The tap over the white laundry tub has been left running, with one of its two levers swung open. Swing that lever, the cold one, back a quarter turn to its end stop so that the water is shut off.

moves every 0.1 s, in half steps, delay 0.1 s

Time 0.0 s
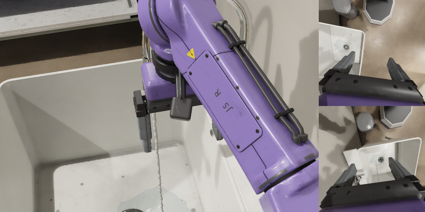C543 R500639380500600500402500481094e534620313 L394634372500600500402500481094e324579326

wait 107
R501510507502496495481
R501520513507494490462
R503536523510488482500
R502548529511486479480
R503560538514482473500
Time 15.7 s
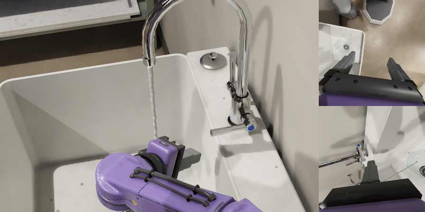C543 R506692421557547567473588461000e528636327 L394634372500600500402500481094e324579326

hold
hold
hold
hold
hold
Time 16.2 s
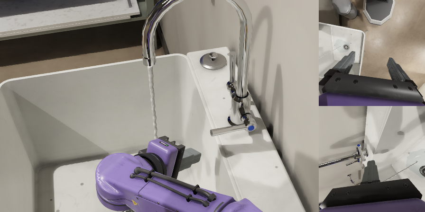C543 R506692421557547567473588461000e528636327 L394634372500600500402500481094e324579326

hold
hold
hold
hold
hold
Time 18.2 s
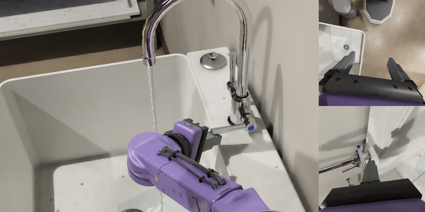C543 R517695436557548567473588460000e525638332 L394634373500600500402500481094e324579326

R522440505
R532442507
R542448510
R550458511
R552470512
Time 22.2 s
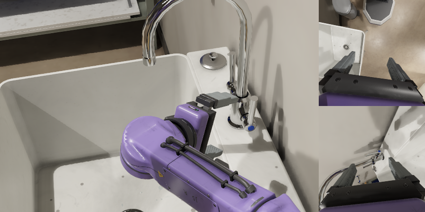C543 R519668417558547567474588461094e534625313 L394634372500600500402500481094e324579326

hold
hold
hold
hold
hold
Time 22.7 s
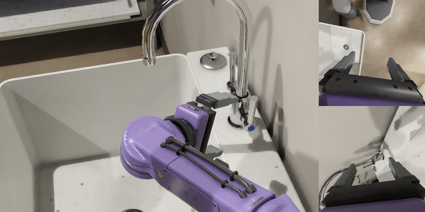C543 R519668417558547567474588461094e534625313 L394634372500600500402500481094e324579326

hold
hold
hold
hold
hold
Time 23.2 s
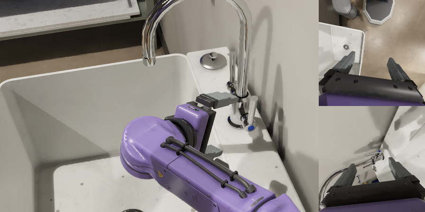C543 R519668417558547567474588461094e534625313 L394634372500600500402500481094e324579326

done
